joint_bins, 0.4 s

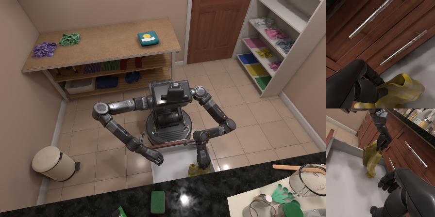R joints -6 121 26 120 -39 24 137, 540 -192 710, 10 18 -98, 50 84 21, 46, tips 15 16 124, 21 77 125, 4 78 125, -13 78 122, -28 80 110. L joints 93 30 -59 114 30 -94 61, 645 89 686, 20 0 -98, -98 4 -20, 0, tips 16 -38 125, 19 -53 126, 4 -53 125, -12 -46 121, -28 -49 109. Torso joints 24. Base. Camera 973 -188 1863, -59 8 -80, 19 98 -4

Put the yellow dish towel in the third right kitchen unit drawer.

128 128 128 128 128 128 128 123 128 128 128 128 128 128 128 128 128 128 128 128 128 128 128 108 136 121 153 115 124 142 0 128 128 128 128 128 128 128 128 128 128 128 128 128 128 128 128 128 128 128
